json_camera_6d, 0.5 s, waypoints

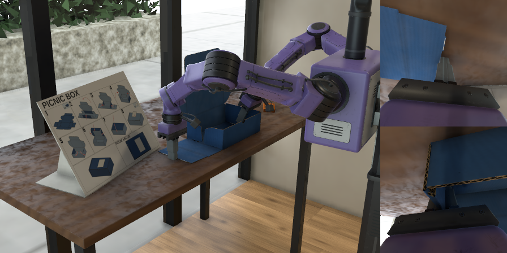R 206 -28 1921, -33 74 59, -64 29 -71, 13. L -59 98 1622, -1 94 35, -64 26 -73, 0. Base. Camera 671, 0 -94 -35
{"right": {"position": [0.206, -0.028, 1.921], "rotation": [0.698, 0.610, -0.376, -0.638, 0.289, -0.714], "gripper": 0.013}, "left": {"position": [-0.059, 0.098, 1.622], "rotation": [0.771, 0.225, -0.596, -0.637, 0.262, -0.725], "gripper": 0.000}, "base": [0.000, 0.000, 0.000]}

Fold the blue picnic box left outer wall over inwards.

{"right": {"position": [0.206, -0.027, 1.921], "rotation": [0.707, 0.605, -0.367, -0.636, 0.317, -0.703], "gripper": 0.000}, "left": {"position": [-0.051, 0.059, 1.618], "rotation": [0.766, 0.230, -0.600, -0.643, 0.266, -0.719], "gripper": 0.000}, "base": [0.000, 0.000, 0.001]}
